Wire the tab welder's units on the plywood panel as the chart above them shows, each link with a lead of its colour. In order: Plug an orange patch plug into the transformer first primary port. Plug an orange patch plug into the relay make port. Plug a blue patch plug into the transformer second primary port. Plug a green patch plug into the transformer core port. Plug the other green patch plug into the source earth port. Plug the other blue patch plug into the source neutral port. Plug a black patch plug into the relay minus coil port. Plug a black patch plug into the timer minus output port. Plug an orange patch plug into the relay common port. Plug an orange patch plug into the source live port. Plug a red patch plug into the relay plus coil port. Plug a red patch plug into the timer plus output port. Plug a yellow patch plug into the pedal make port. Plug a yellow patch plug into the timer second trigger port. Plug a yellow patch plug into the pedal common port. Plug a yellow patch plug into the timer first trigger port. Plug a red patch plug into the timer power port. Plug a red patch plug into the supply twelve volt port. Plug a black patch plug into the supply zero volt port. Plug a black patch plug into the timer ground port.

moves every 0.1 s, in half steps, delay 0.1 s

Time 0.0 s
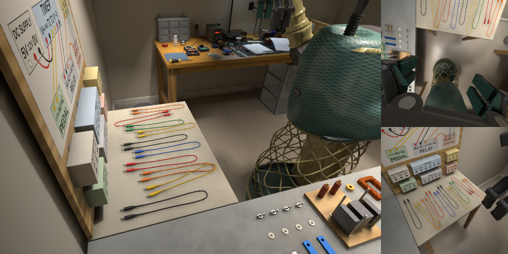C537 R565539446501600500485500599112e592487563

hold
B501500504
B503500514
B506500527
R499502496 B508500539
B511501551
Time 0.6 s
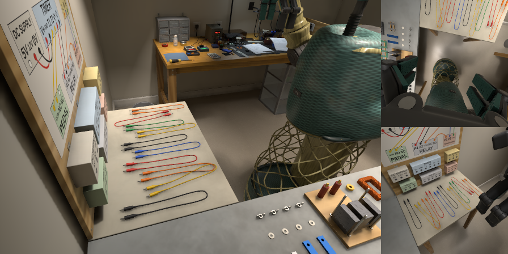C537 R568539437501600500477500597112e586487556

R502500496 B513501561
B514501567
B515501571
B516501574
B516501574
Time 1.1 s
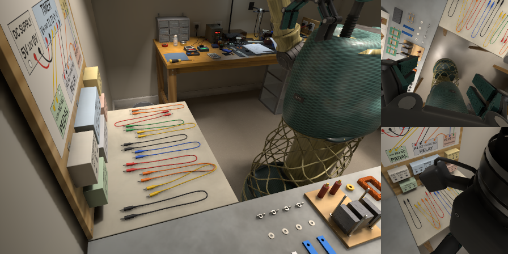C537 R582539407500600500453500588112e570487526

B516501571
B514501564
B512501556
B510501547
B508500536
